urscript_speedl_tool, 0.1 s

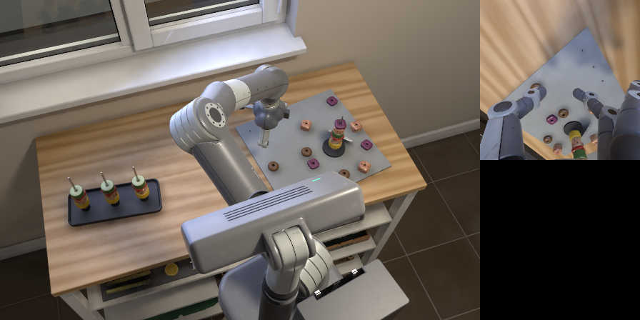R 90 1313 954, 2 100 8, 26 -8 96, 50, tips 0 -38 176, 30 124 158, 0 35 178, -30 121 160. Base. Camera 2266, 0 84 54, 100 0 0

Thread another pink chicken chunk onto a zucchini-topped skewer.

speedl(in_tool([-0.187, 0.207, 0.061, -0.03, -0.02, 0.14]), a=5)
rq_move(171)
set_thumb([0.000, 0.000, 0.000])
set_index([0.000, 0.000, 0.000])
set_middle([0.000, 0.000, 0.000])
set_ring([0.000, 0.000, 0.000])
set_base([0.000, 0.000, 0.00])
